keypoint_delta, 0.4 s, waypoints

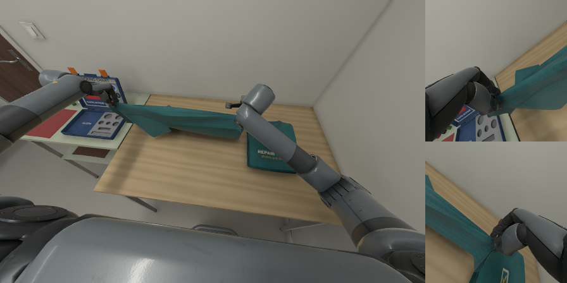R 137 454 473, 1 100 9, 12 -9 99, 0, tips 18 45 120, 24 58 125, 6 56 125, -13 51 121. L -476 452 555, 2 100 9, -13 9 -99, 2, tips 16 -34 124, 24 -52 125, 6 -52 126, -13 -48 122. Base. Head 7 54. Camera 1520, 0 81 58, 100 0 0

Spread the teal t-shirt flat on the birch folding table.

R499507496502499505502498505t503523488i498480491m500490496r500500500 L500507496500499510499499501t505463482i498523488m500512494r499500500 B500500500
